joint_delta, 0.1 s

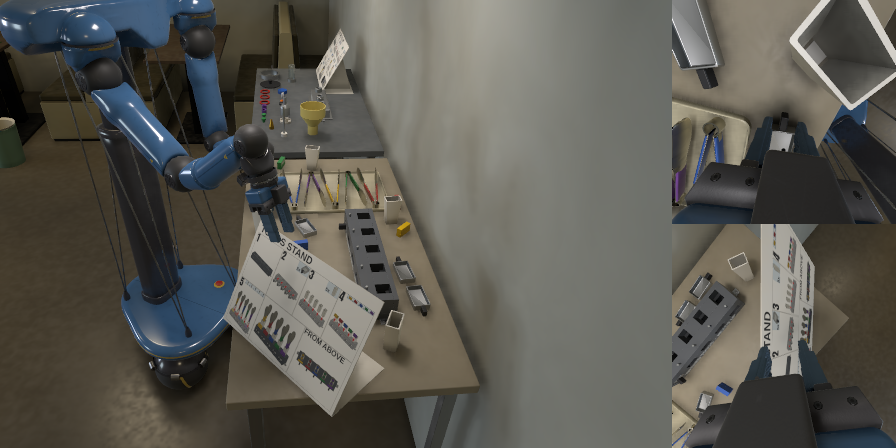R joints 12 53 78 -1 -109 -4, 722 -359 322, 36 -9 -93, -16 -99 3, 40. L joints -25 3 110 0 -113 -29, 412 64 47, 0 0 -100, -81 -59 0, 33. Torso joints 677. Base. Camera 1180 -1136 992, -31 75 -58, 91 41 4

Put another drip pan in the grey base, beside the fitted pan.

L498497488500514507500
